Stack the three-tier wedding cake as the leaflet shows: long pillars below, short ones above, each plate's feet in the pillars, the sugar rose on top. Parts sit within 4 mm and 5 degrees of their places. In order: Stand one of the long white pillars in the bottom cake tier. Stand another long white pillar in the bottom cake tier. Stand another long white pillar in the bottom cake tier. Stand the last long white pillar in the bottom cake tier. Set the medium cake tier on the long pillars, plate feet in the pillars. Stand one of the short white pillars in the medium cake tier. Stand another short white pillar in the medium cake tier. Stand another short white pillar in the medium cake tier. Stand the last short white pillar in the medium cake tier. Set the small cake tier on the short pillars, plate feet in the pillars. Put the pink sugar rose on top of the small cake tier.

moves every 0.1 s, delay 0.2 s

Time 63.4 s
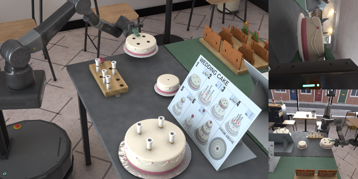C537 R504758711539501408501400500053e422705720

R502474451
R502477450
R502479450
R501480449
R501482449
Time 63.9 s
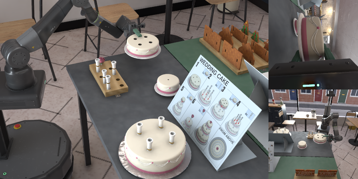C537 R506747684539500408501400500053e423688703

R501483448
R502484448
R502484448
R502485448
R501486448497501498500
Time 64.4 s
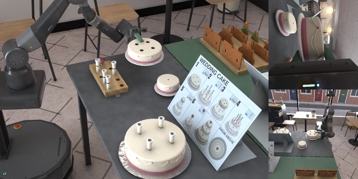C537 R508739656539500408501400500053e423677686

R502486447
R502487447
R502487448
R502488448
R502488448
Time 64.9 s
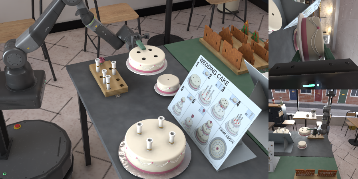C537 R510734627539500408500400500053e422672668

R502489448
R502490448
R502490447
R502490447
R502490448
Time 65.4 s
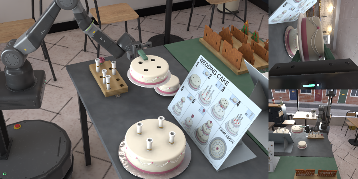C537 R512730597539500408500400500053e421670651

R502491448496501498500
R502492448
R502494448
R502494448
R502495448
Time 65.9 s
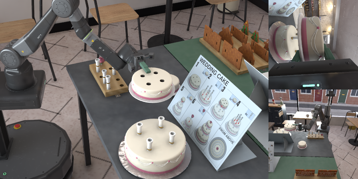C537 R514729568538499408500400501053e421673635

R502497448
R502498448
R502500450
R502503454
R502508463
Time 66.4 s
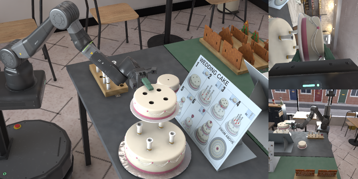C537 R515730542538499408500400501053e421678622

R501509472
R501508485
R500504494
R500500500
hold
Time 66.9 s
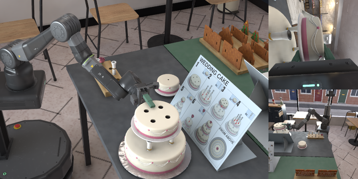C537 R516737525538499407500400501053e424688610

hold
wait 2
R499494503496500499500
hold
hold
R499495501
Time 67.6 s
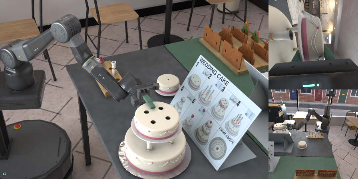C537 R516737526538498407500400502053e424688610

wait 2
R499496501497499498500
R499498501497499497500
R498500501
R498501501496499498500
R498501501496499498500
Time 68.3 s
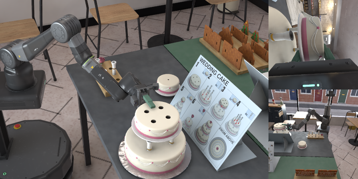C537 R516738526539497408498400503053e424689610

R498502501
R499503501
R499503501
R499502500
R499500501
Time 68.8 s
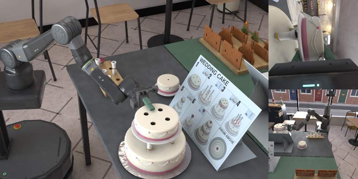C537 R516741526539495408498400504053e425690609

R499499501
hold
hold
R499497501500500499524
hold
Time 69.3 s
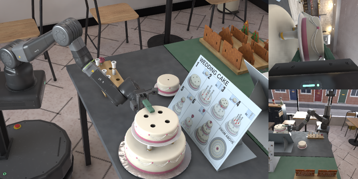C537 R516743526539496408498400504053e425691609

hold
hold
hold
hold
R498500502
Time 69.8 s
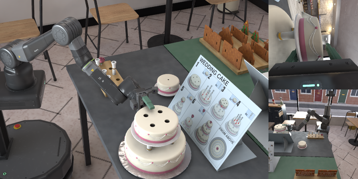C537 R516742526539495408497400504077e425691609

R496498508
R493497516
R488497527
R486498534
R486496534
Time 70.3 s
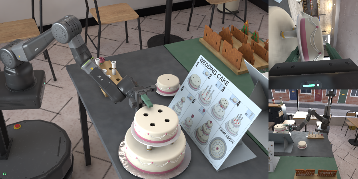C537 R513742533539495408497400504077e424687612

R488492527
R492478516
R496463506
R499453501
R500449499
